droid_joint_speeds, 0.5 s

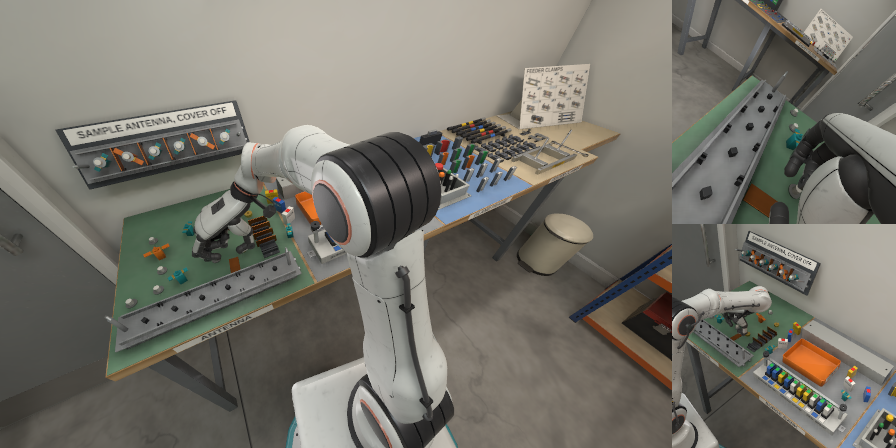R joints -15 16 102 25 74 -124, 522 278 50, 0 5 -100, -11 99 5, 22, tips 23 36 154, 24 96 157, 9 62 106, -14 58 94, -30 56 84. Torso joints 394. Base. Camera 18 131 611, 67 -23 -71, -32 -95 0

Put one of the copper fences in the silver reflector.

[0.00, 0.01, 0.01, 0.02, -0.03, 0.01, 0.84, 0.000, 0.000, 0.000, 0.000, 0.000, 0.000, 0.000, 0.000, 0.000, 0.000, 0.000, 0.000, 0.000, 0.000, 0.000, 0.000, 0.000, 0.000, 0.000]
